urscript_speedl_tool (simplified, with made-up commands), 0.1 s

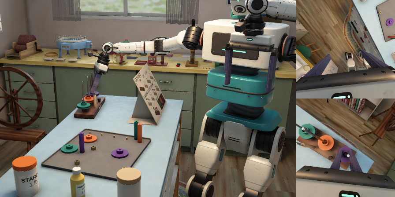R -313 588 1874, -36 93 -12, -31 0 95, 28. L 330 318 1093, 0 100 0, -81 0 59, 128. Base. Camera 1419, 0 32 95, 100 -1 0

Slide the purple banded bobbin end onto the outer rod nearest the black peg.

right: speedl(in_tool([0.000, 0.000, 0.000, 0.00, 0.00, 0.00]), a=5)
right: rq_move(170)
left: speedl(in_tool([0.000, 0.000, 0.000, 0.00, 0.00, 0.00]), a=5)
left: rq_move(0)
set_base([0.000, 0.000, 0.00])
